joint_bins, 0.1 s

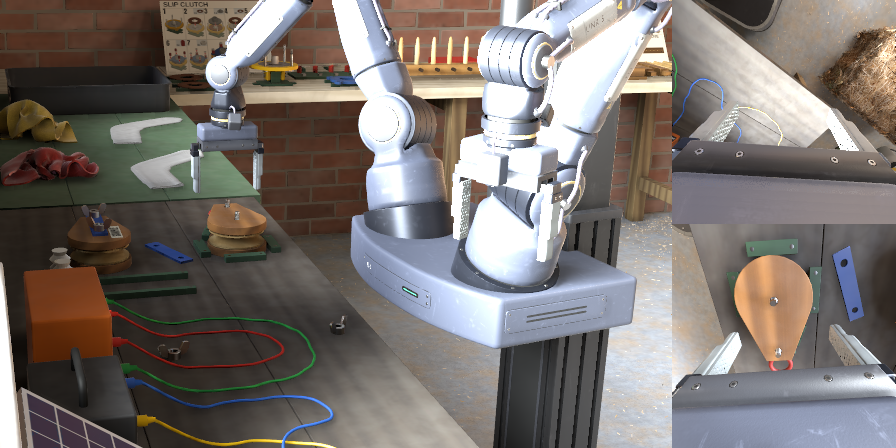R joints 55 14 0 109 -17 42 53, 254 -522 125, 0 0 -100, 99 -13 0, 110. L joints 7 -14 -18 114 -24 72 4, 259 401 287, 0 0 -100, -39 92 0, 110. Torso joints 524. Base. Camera 1042 1470 695, -44 -85 -29, -89 45 3

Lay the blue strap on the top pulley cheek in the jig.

125 134 136 120 122 133 127 162 128 128 128 128 128 128 128 255 128 128 128 128
